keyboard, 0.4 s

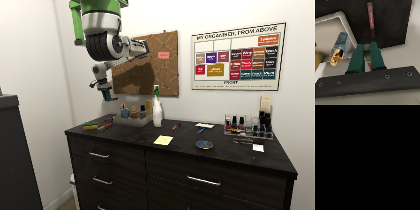R -375 192 1149, 10 98 19, -88 0 48, 18. Base. Camera 361, -1 22 98, 100 5 0

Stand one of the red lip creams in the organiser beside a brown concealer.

> d74 r37 s64 k8 e21 j7 x6
